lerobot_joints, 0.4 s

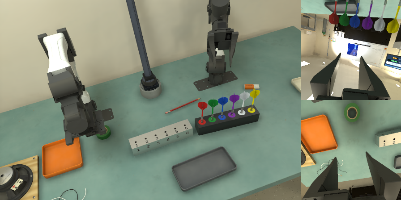R joints 2 -5 99 86 89 3, 263 -290 166, 0 1 -100, 2 100 1, 75. L joints 28 -68 132 43 97 2, 236 228 247, 89 -34 -31, 36 93 1, 50. Camera 914 -173 869, -70 12 -70, 30 95 -13
{"right_j1.pos": 1.7, "right_j2.pos": -4.8, "right_j3.pos": 98.8, "right_j4.pos": 85.9, "right_j5.pos": 89.3, "right_j6.pos": 2.6, "right_grip.pos": 100, "left_j1.pos": 28.3, "left_j2.pos": -67.6, "left_j3.pos": 132.3, "left_j4.pos": 43.3, "left_j5.pos": 97.1, "left_j6.pos": 1.8, "left_grip.pos": 67}

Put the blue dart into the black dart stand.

{"right_j1.pos": 1.7, "right_j2.pos": -4.8, "right_j3.pos": 98.8, "right_j4.pos": 85.9, "right_j5.pos": 89.3, "right_j6.pos": 2.6, "right_grip.pos": 100, "left_j1.pos": 26.4, "left_j2.pos": -67.6, "left_j3.pos": 132.2, "left_j4.pos": 43.4, "left_j5.pos": 96.2, "left_j6.pos": 1.8, "left_grip.pos": 67}
